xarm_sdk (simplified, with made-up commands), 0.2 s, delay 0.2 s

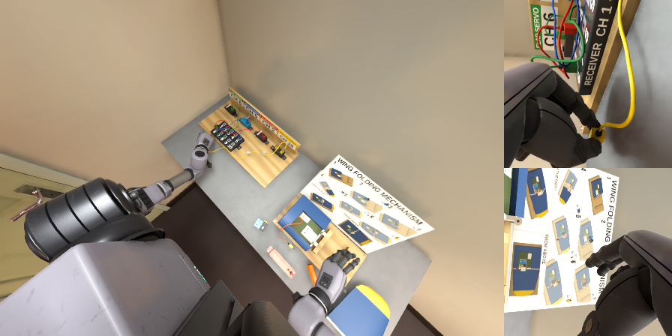R 343 -266 205, 60 -62 -51, 78 60 17, 96, tips 15 -12 123, 26 105 124, 5 106 125, -16 106 122, -40 102 103. L 344 593 29, -4 73 -68, -98 -16 -12, 0, tips 13 -36 124, 21 -55 126, 5 -44 65, -12 -41 57, -27 -38 53. Base. Head 46 69. Camera 199 40 873, 25 26 -93, 72 -70 0
right.set_servo_cartesian([342.7, -266.4, 204.7, 161.2, 57.3, 111.8])
right.set_gripper_position(850)
right.move_thumb(15.0, -12.1, 123.1)
right.move_index(25.9, 105.4, 124.4)
right.move_middle(5.0, 106.4, 125.3)
right.move_ring(-16.1, 106.2, 121.7)
right.move_little(-39.7, 102.0, 103.2)
left.set_servo_cartesian([344.2, 592.9, 28.6, -169.8, 46.3, -73.0])
left.set_gripper_position(0)
left.move_thumb(12.8, -35.8, 124.3)
left.move_index(21.1, -55.2, 126.3)
left.move_middle(5.0, -43.6, 65.0)
left.move_ring(-11.6, -40.9, 57.2)
left.move_little(-27.4, -38.5, 52.6)
base.move(0.0, 0.0, 0.0)
head.move(45.9, 68.7)

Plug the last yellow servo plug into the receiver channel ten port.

right.set_servo_cartesian([342.8, -266.4, 204.8, 161.2, 57.3, 111.8])
right.move_ring(-16.1, 106.2, 121.8)
left.set_servo_cartesian([356.5, 573.2, 59.9, -161.7, 31.7, -54.1])
left.move_thumb(18.2, -44.9, 121.8)
left.move_index(20.1, -45.1, 122.2)
left.move_middle(5.0, -44.1, 63.6)
left.move_ring(-11.6, -42.4, 56.2)
left.move_little(-27.4, -39.7, 51.1)
base.move(0.0, 0.1, 0.0)
